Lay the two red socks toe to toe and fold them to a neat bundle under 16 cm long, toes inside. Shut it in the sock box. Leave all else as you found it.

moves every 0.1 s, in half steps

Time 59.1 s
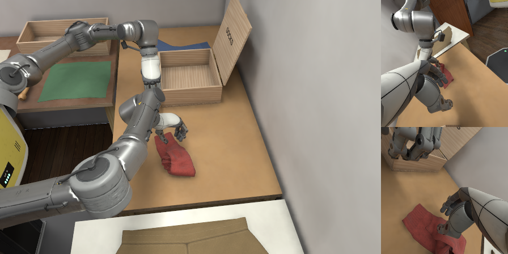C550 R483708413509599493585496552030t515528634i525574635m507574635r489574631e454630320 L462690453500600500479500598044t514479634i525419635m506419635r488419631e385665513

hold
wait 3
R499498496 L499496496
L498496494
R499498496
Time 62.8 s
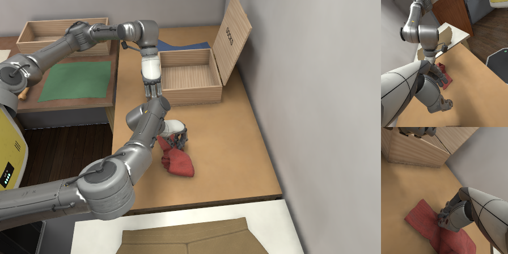C550 R487717414509599493585496552000t516538635i525554636m507554637r489552631e454637321 L462690452500600500479500598044t514479634i525419635m506419635r488419631e385665513

R500452486t502516495
R502452482t502516495
R502458482t502516495
R502462482t502516495
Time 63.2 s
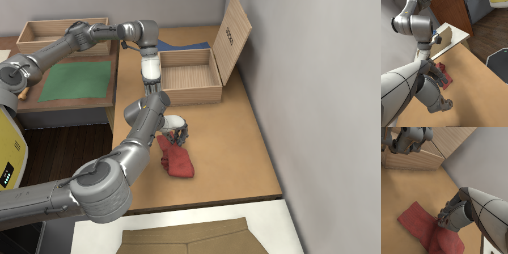C550 R487707411509599494585495552000t516538635i525554636m507554637r489552631e454631317 L462689452500600500479500598044t514479634i525419635m506419635r488419631e385665513

R501470484t502516495
R500482490t502516495
Rt502516495
Rt502516495
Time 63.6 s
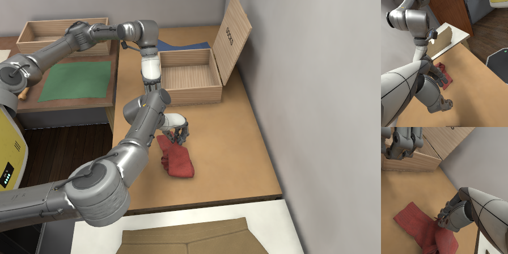C550 R488704409509599494585495552000t516538635i525554636m507554637r489552631e454629315 L462690452500600500479500598044t514479634i525419635m506419635r488419631e385665513

Rt502516495
R498496494t502516495
R501484480507504503500t502516495
R505470465512508504500t502516495
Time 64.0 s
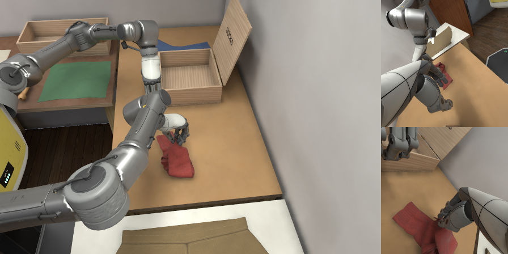C550 R488702407508600496587495550000t516538635i525554636m507554637r489552631e454628313 L462690452500600500479500598044t514479634i525419635m506419635r488419631e385665513

R508460448519512506500t502516495
R508456438523514508500t502516495 L500498493t500497500i500502500m500502500r500502500
R511458432523514508500t502516495 L511498480500502500500t501496500i500505500m500505500r500505500
R512464429523514508500t502516495 L522500465t500499500i500502500m500501500
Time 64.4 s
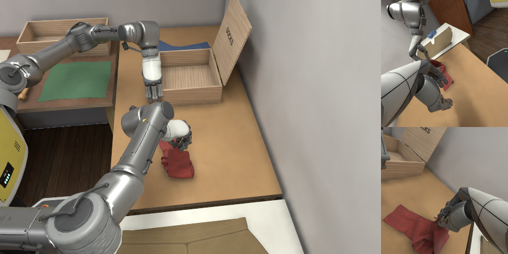C550 R490693394503599512591492540000t516538635i525554636m507554637r489552631e452626296 L463689450500600500480500598038t514476634i525422635m506422635r488422631e387666512

R511474424524514510500t502516495 L536502446500502500500t500495499i500502500m500501500
R509482421524514510500t502516495 L547502431t500498500i500501500m500502500
R507492419524514510500t502516495 L553502422502504499500t500497500m500502500
R504502422523514508500t502516495 L552502420t500494499i499504499m500503499
